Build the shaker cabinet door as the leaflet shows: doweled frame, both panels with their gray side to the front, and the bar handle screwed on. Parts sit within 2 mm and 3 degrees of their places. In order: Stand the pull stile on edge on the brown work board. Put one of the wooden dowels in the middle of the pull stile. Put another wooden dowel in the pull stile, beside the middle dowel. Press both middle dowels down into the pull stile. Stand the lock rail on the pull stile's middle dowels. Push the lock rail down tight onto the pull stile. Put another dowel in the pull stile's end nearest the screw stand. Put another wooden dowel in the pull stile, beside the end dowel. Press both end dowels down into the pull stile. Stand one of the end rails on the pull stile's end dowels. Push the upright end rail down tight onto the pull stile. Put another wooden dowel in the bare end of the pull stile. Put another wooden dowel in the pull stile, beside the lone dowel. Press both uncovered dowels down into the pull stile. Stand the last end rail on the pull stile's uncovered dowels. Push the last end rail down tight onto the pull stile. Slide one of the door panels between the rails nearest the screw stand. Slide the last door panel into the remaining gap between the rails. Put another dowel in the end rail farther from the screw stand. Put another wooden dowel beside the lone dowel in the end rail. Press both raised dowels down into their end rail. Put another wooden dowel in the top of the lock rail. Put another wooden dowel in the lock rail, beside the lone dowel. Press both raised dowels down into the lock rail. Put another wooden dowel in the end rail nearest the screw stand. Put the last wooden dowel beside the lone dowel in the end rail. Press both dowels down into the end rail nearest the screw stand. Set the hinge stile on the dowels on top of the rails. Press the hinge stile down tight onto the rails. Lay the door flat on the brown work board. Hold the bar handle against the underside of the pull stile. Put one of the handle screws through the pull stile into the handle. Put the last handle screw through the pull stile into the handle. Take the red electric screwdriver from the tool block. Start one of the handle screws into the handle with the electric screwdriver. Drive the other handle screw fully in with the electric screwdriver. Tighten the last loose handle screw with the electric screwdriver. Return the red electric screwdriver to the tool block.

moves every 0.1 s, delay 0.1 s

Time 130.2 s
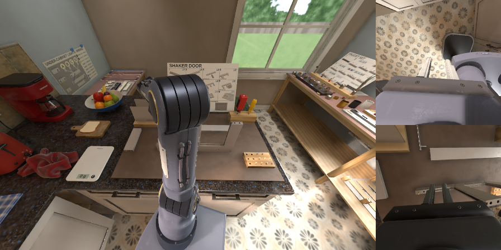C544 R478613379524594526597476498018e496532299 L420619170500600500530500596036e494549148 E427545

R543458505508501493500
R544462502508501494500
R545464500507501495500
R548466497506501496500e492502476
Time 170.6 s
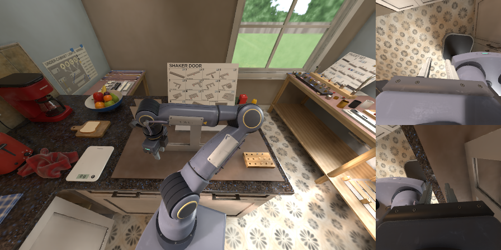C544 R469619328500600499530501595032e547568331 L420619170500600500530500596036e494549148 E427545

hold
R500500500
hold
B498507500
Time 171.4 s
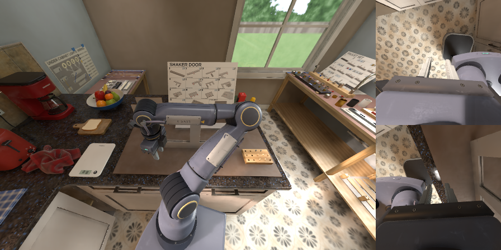C544 R469619328501600500530500596032e546567333 L420619170500600500530500596036e494549150 E427545

L500499505 B499500492
B499499484
B499499476
B499499468
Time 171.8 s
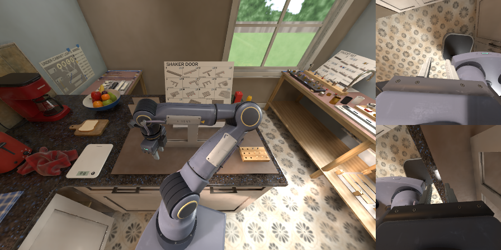C544 R469619328501600499530500596032e545568331 L420619170500600500530500596036e495549147 E427545

B498499460
B498499453
B497499447
B497499440
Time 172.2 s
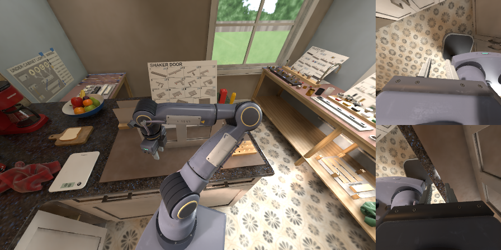C544 R469619328501600499530500596032e544568332 L420619170500600500530500596036e496549148 E427545

B497498435
B497498428
B496498423
B496498421
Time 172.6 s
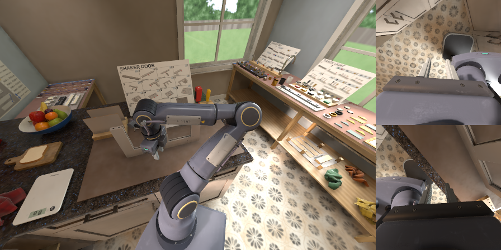C544 R469619328501600499530500596032e543567333 L420619170500600500530500596036e496549148 E427545

B496498416
B496498415
B496498413
B496498414
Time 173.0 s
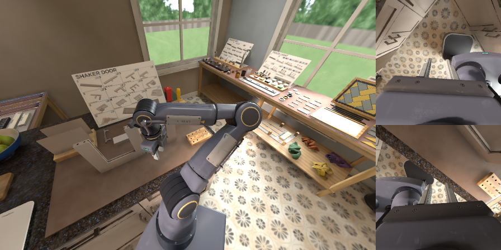C544 R469619328500600499530500596032e543568333 L420619170500600500530500596036e497549148 E427545

B496498415
B495498415
B496498417
B496498417
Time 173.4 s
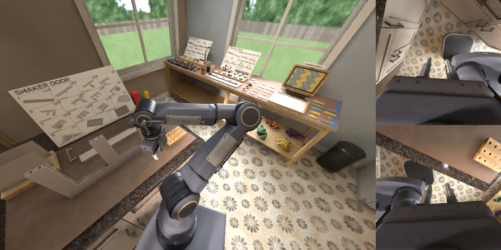C544 R469619328500600499530500596032e543568333 L420619170500600500530500596036e496549148 E427545

B496498421
B496498426
B497498430
B497499436
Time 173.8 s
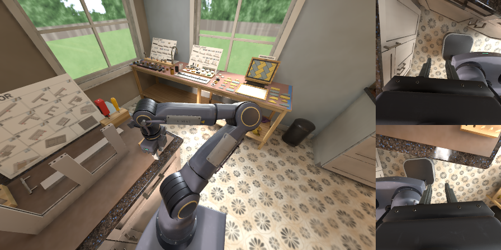C544 R469619328500600499530500596032e543568333 L420619170500600500530500596036e496549148 E427545

B497499442
B497499449
B498499455
B498499463
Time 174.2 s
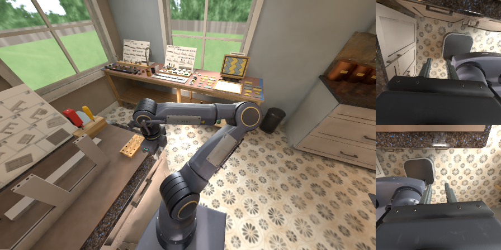C544 R469619328500600499530500596032e544568332 L420619170500600500530500596036e495549148 E427545

B499499471
B499499480
B500500488
B500500494
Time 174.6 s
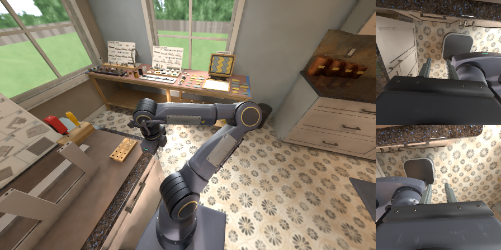C544 R469619328500600499530500596032e545568332 L420619170500600500530500596036e494549148 E427545

B500500494
B500499488
B501499479
B502499471
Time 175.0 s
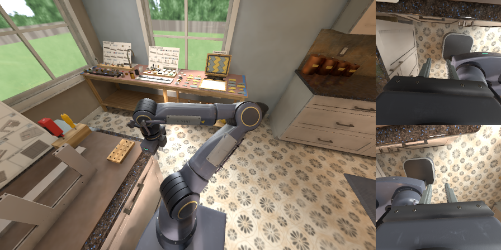C544 R469619328501600500530500596032e545568332 L420619170500600500530500596036e495549148 E427545

B502499463
B502499454
B502499448
B502498441
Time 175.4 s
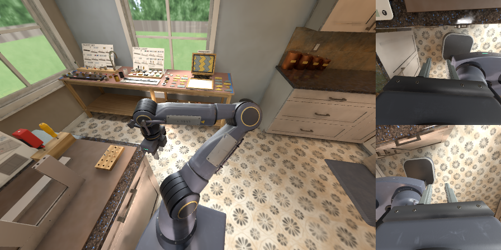C544 R469619328501600499530500596032e544567332 L420619170500600500530500596036e496549148 E427545

B503498435
B503498429
B504498426
B504498421
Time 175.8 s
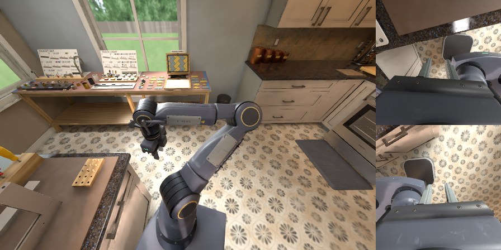C544 R469619328501600499530500596032e543568333 L420619170500600500530500596036e497549148 E427545

B504498419
B503497417
B504497414
B504497413
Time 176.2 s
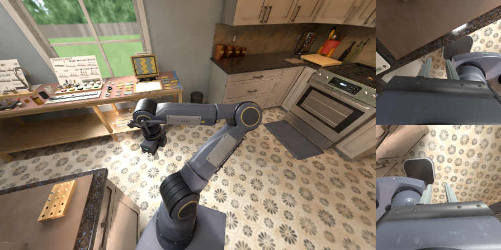C544 R469619328501600499530500596032e543568333 L420619170500600500530500596036e497549148 E427545

B504497412
B504497413
B504498416
B503498420
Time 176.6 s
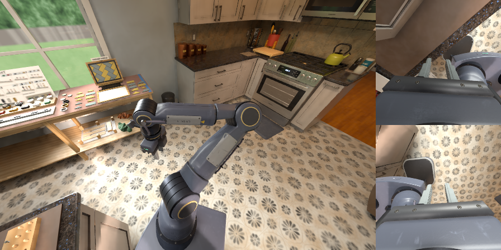C544 R469619328500600499530500596032e543568333 L420619170500600500530500596036e497549148 E427545

B503498422
B504498425
B504498430
B503498436
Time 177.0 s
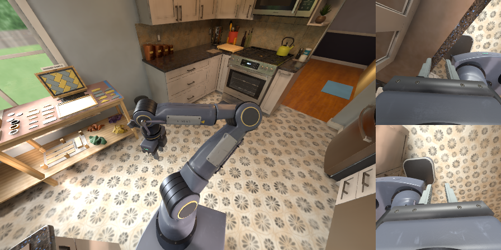C544 R469619328500600499530500596032e544568332 L420619170500600500530500596036e496549148 E427545

B502498442
B502498450
B502499457
B502499465
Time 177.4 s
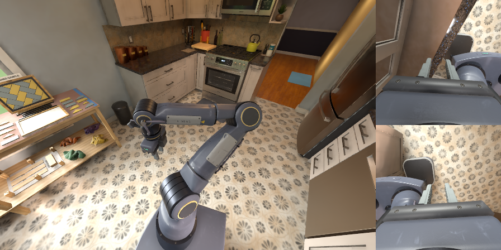C544 R469619328500600499530500596032e544568332 L420619170500600500530500596036e495549148 E427545

B501499473
B501499481
B500500490
hold
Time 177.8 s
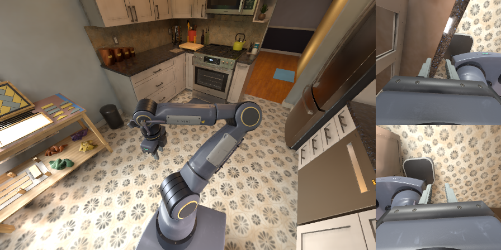C544 R469619328500600499530500596032e545568331 L420619170500600500530500596036e494549148 E427545

hold
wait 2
E504500
E517500
E538500
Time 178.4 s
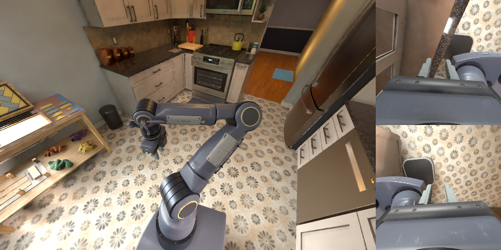C544 R469619328501600499530500595032e546568331 L420619170500600500530500595036e494549148 E427545

E564500
E591500
E615500
E637500
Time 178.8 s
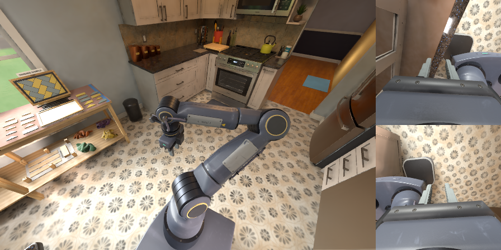C544 R491619332500600499550500587032e567568319 L408619189500600500550500587036e476549151 E439545

E655500
E669500
E679500
E683500
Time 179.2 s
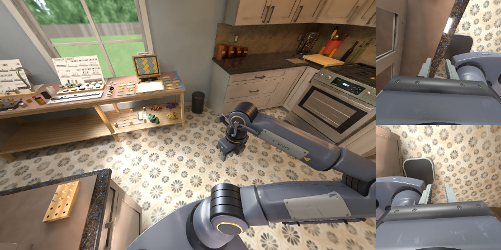C544 R550619319500600499591500542032e604568264 L401619250500600500591500542036e433549180 E475545

E683500
E678500
E669500
E653500
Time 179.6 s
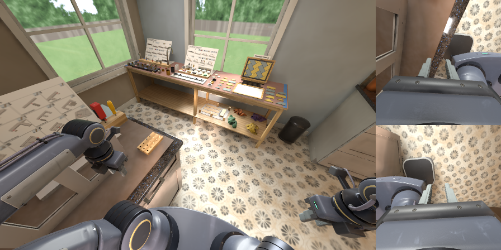C544 R596619259499600499594500467032e597568181 L441619313500600500594500467036e416549240 E519545

E635500
E612500
E586500
E559500
